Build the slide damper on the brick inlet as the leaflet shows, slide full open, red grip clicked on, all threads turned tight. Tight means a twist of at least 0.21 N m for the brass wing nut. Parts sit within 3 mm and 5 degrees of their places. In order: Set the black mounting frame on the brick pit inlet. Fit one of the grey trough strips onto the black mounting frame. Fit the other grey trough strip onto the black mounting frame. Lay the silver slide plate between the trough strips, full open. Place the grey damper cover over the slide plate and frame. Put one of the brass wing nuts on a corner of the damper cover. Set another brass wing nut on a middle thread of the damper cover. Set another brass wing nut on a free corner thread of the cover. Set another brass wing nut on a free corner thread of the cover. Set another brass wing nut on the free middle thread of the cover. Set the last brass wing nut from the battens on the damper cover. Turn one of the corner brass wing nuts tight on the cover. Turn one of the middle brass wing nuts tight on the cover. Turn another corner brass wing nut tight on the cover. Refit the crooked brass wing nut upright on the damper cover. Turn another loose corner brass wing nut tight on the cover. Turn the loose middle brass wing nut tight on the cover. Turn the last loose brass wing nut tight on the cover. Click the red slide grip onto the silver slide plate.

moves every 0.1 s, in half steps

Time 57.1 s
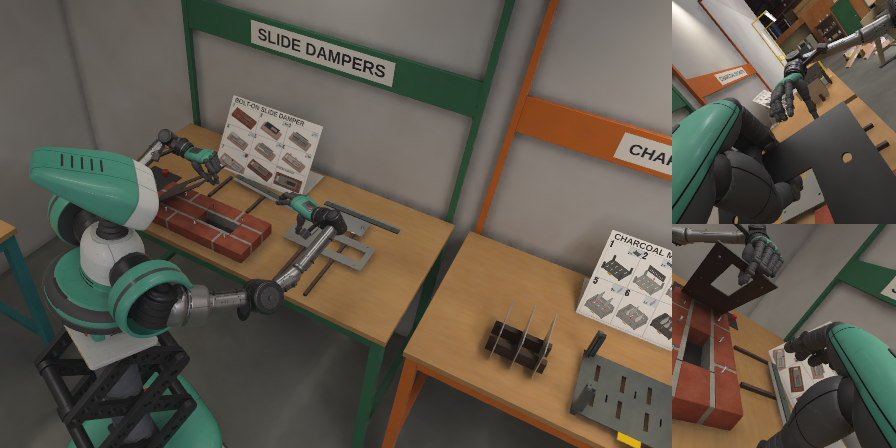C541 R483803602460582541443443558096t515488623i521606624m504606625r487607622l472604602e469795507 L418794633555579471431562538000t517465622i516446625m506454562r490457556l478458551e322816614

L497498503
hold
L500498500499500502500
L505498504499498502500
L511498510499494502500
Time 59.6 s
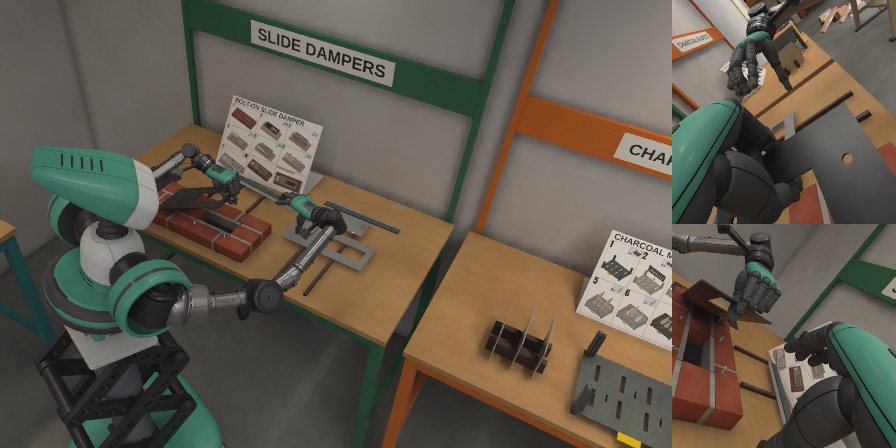C541 R483803602460582541442443558096t515488623i521606624m504606625r487607622l472604602e469795507 L434810625538590479420543542000t516466622i517447625m506454562r490457556l478458551e331815617

L515536488507500515500
L512540489509500516500
L510540491509500516500
L507540492509500516500
L505540491507500515500
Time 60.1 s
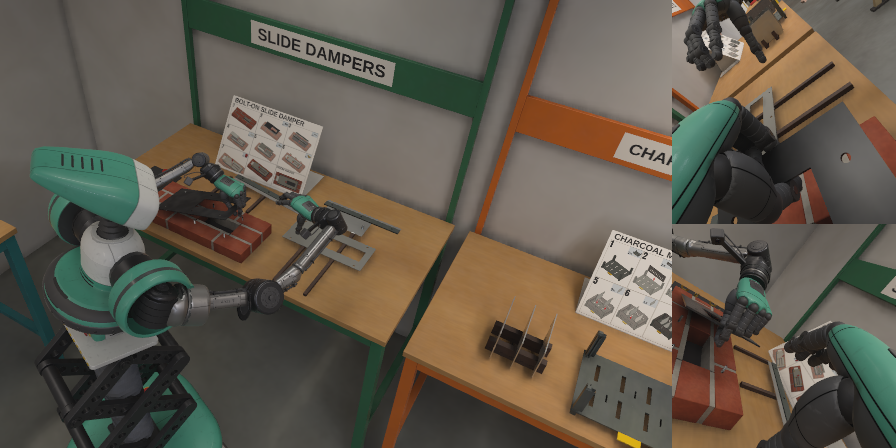C541 R483803602460582541443443558096t515488623i521606624m504606625r487607622l472604602e469795507 L438821624525596486415529545000t516466622i516447625m506454562r490457556l478458551e334815617

L505542493507502515500t503485495i502510496
L503542492507502515500
L502540494508500513500
L499530496507500511500
L499518497506500508500
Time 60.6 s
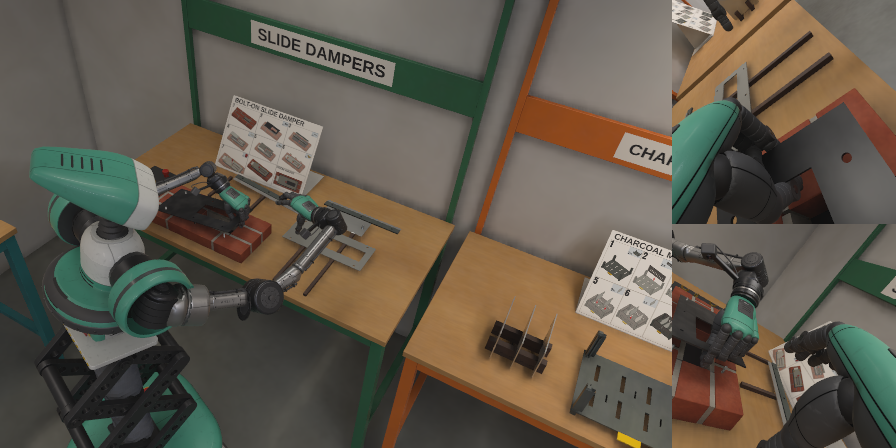C541 R483803602460582541443443558096t515488623i521606624m504606625r487607622l472604602e469795507 L438833623514599492413516547000t517465622i517447625m506454562r490457556l478458551e337815617

L498506499
hold
hold
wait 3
L499496502
hold
